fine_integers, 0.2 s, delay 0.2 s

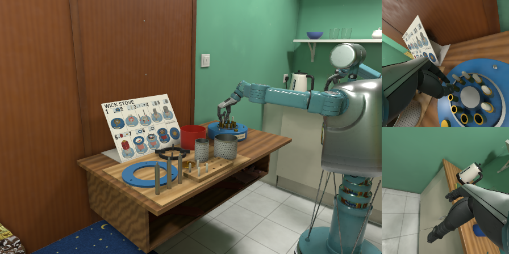R 424 -521 249, 0 0 -100, 88 -48 0, 96, tips 15 -12 123, 21 106 124, 4 106 125. L 668 297 118, 1 2 -100, -49 -87 -2, 3, tips 15 -33 125, 16 -59 126, 6 -44 72. Base. Camera -422 1443 538, 74 -61 -29, -63 -78 2
42360,-52122,24938,26994,16035,53,9600,1503,-1200,12308,2121,10562,12425,405,10632,12533,66825,29691,11783,-30200,7861,-87,303,1499,-3327,12472,1587,-5864,12561,617,-4398,7158,0,0,0

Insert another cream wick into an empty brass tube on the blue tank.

42376,-52121,24910,26993,16036,52,9600,1500,-1198,12309,2123,10560,12426,403,10630,12534,66852,29732,11812,-30205,7857,-79,739,1503,-3086,12472,1488,-6165,12562,618,-4400,7310,0,25,1
